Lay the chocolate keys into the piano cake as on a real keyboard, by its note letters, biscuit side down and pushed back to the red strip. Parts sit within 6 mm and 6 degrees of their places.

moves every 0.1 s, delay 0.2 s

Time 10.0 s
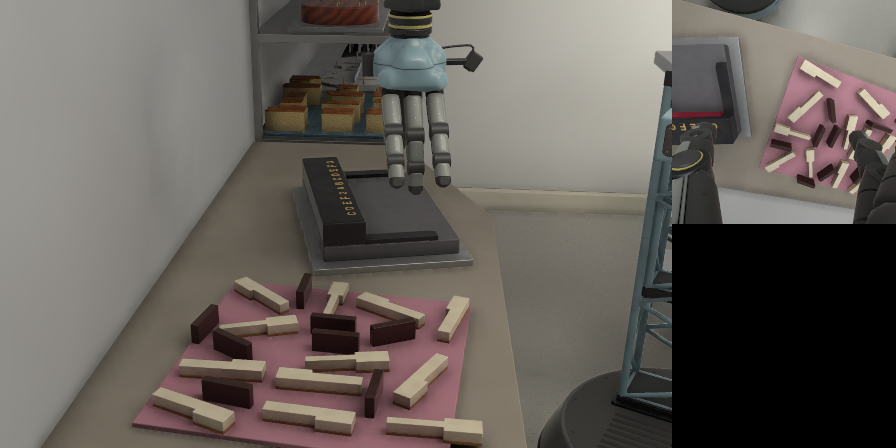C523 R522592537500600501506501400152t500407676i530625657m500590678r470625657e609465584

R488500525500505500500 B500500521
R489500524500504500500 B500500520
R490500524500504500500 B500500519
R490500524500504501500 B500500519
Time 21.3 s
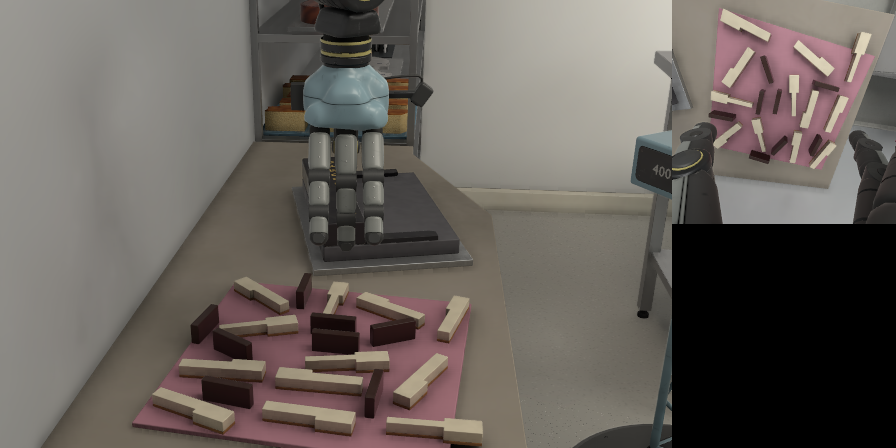C523 R500592493500600500499501400152t500407676i530625657m500590678r470625657e586465543

R506500484500497499500 B500500488
R505500487500497500500 B500500489
R506500487e500500499 B500500491
R506500487500498500500 B500500492
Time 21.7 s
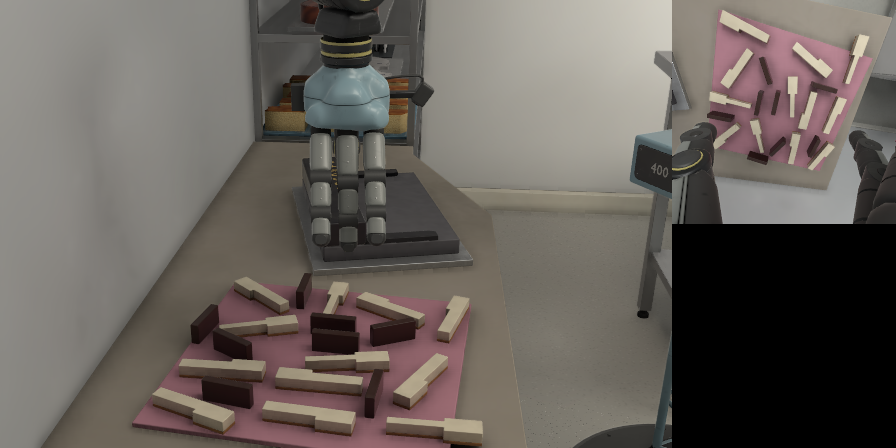C523 R500592492501600501500501400152t500407676i530625657m500590678r470625657e585465543

R505500489500498500500 B500500493
R504500491 B500500494
R504500491500499500500 B500500496
R503500493500498500500 B500500497
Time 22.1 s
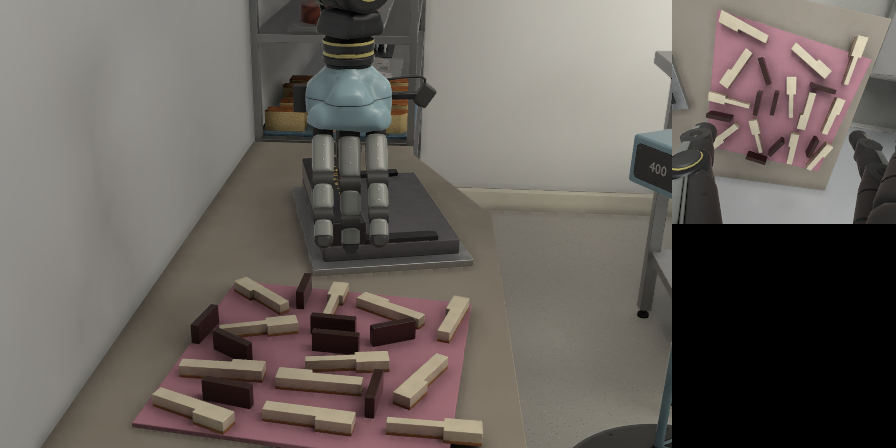C523 R501592490501600501500501400152t500407676i530625657m500590678r470625657e584465544

R502500494 B500500497
R502499496
R501500497
R501500497
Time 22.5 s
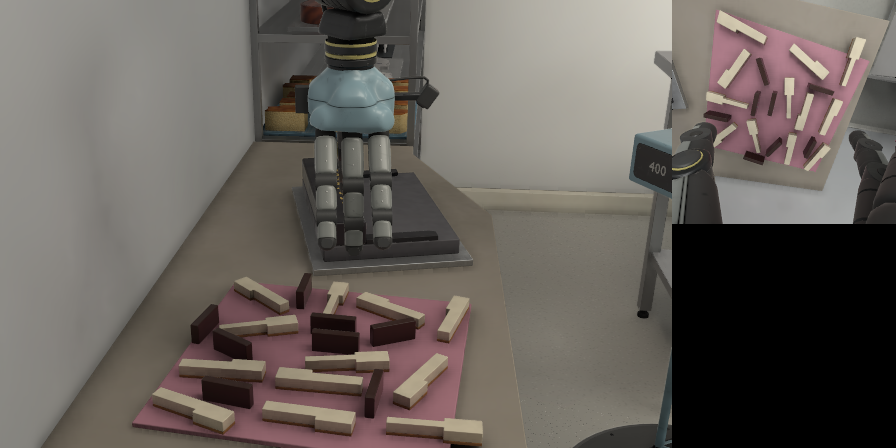C523 R501592489501600501501501400152t500407676i530625657m500590678r470625657e584465544

R501500497500499500500
hold
hold
hold
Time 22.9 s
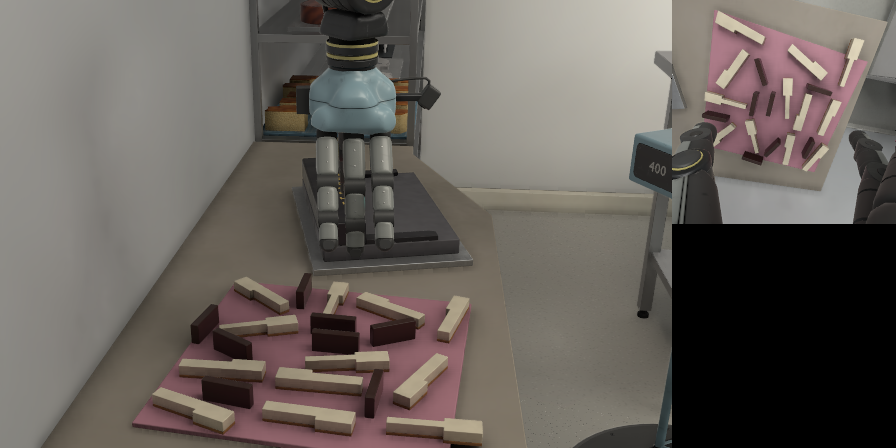C523 R502592488501600501502501400152t500407676i530625657m500590678r470625657e584465543

R499502497500496500500t500503500m500497500
R497504492500490500500t500507500m500493500
R493510485499481500500t500510500m500491500
R490517478499472500500t500511500m500490500
R487525471499463500500t500510499m500490499
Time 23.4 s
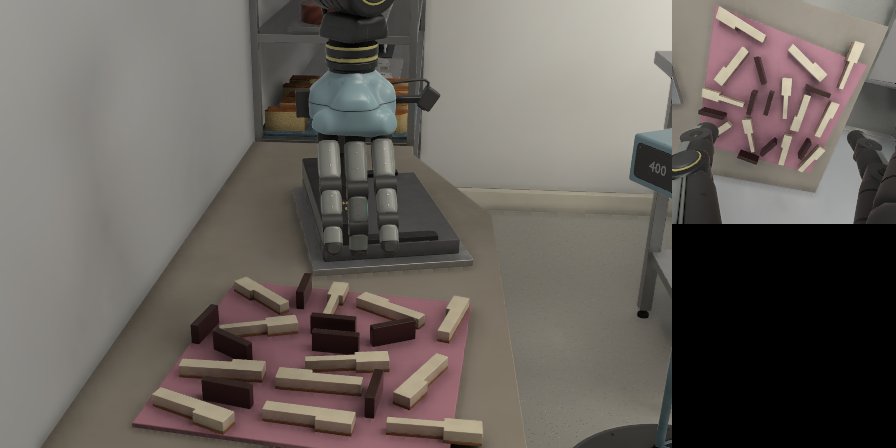C523 R501594486501600501512501401149t500412676i530625657m500585679r470625657e581467543

R485530464499456500500t500508499m500489499
R484532462499452500500t500507500m500496500
R484533462498452500500t500506500m500497500
R485533466498457500500t500497501i500499501m500495501r500499501
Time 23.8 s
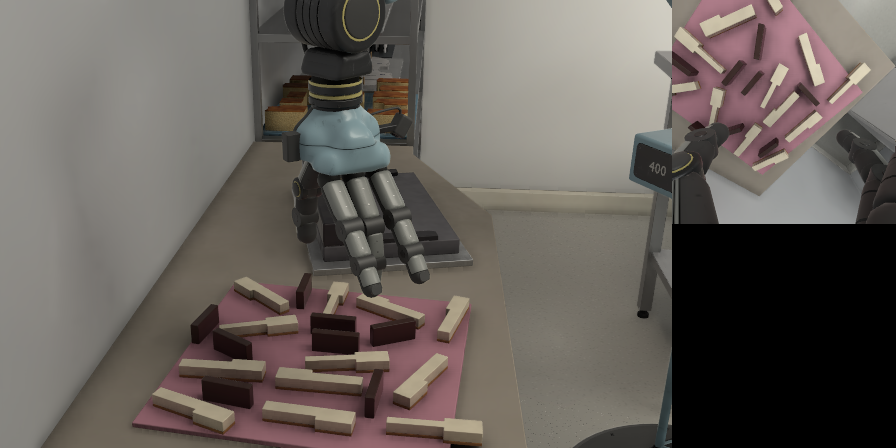C523 R496604473501600500564499423124t500424676i530625657m500571678r470625657e567480540

R487534471499464500500t500500501i500495504m500488501r500495504
R491533479499474500500t500499500i500501500m500499500r500501500
R495533487499483501500t500505499
R498529494499491501500t500504499
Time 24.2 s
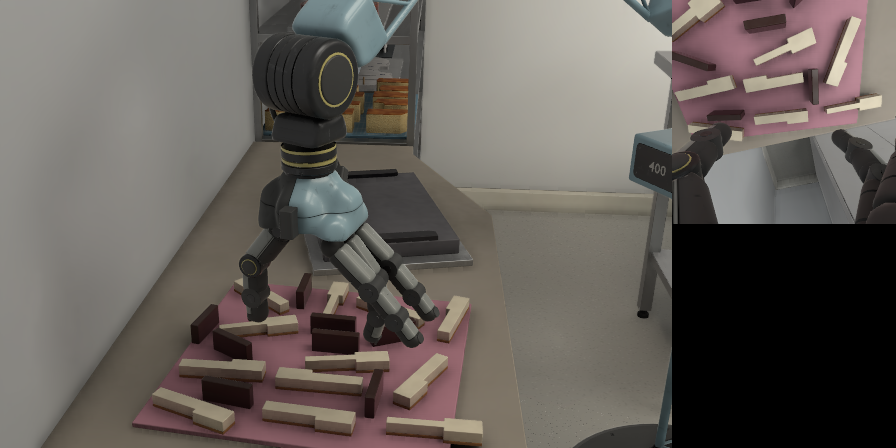C523 R490619459503600500596497472117t500424677i530622659m500564679r470622659e554496536

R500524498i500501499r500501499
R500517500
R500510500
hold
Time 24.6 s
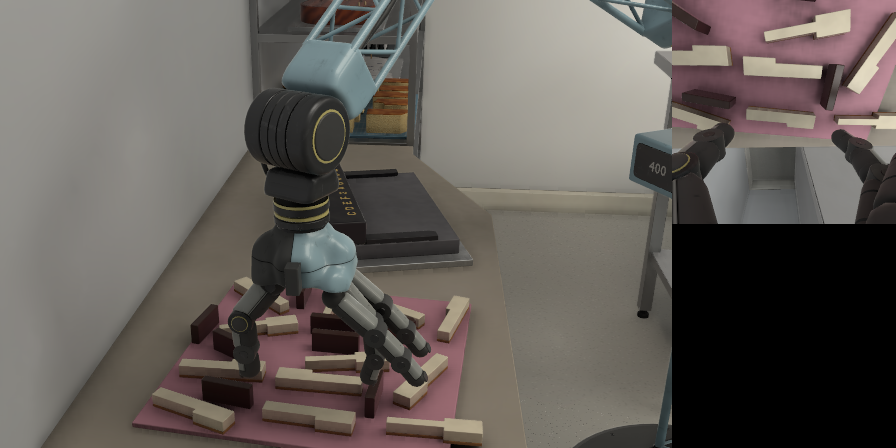C523 R489630457503600500599497484116t500429676i530624657m500569678r470624657e550503534

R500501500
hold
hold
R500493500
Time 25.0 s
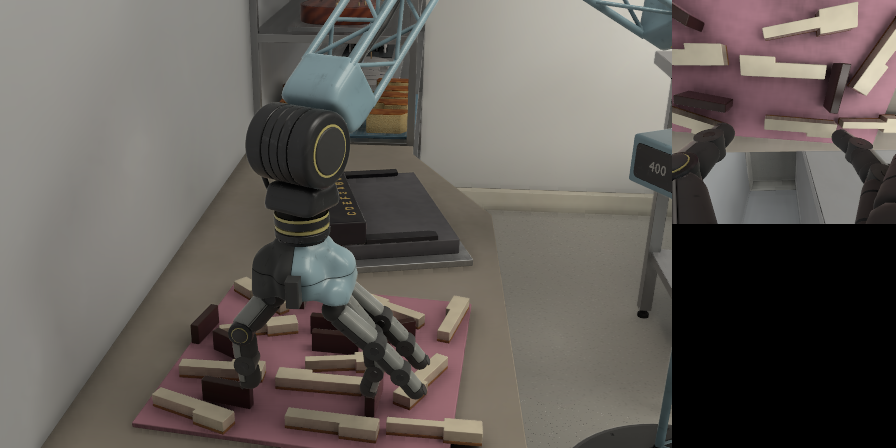C523 R489632457503600500599497483116t500429676i530624657m500569678r470624657e550503533

R500485500
R497475501500501500500
R491472501500502500500
R478480503500505500500
